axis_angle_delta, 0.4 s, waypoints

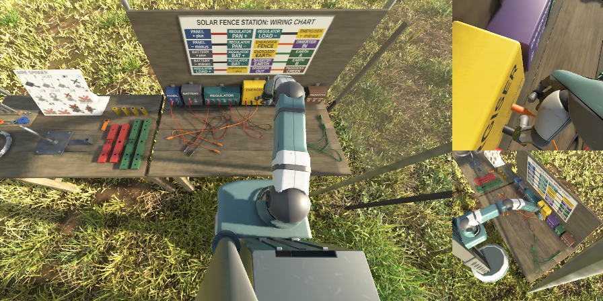R 778 -52 92, 44 54 -71, -5 -78 -62, 17, tips 16 25 107, 17 69 107, 6 44 68. Base. Head 0 64. Camera 2 173 896, 44 0 -90, 0 -100 0

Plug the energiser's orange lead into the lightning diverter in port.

position: -3.8 6.5 4.2; rotation: -0.28 -0.19 0.94 17.3; gripper: 1.7; thumb: 0.1 0.0 0.0; index: 0.0 0.0 0.0; middle: 0.0 0.0 0.5
base: -0.1 0.0 0.0
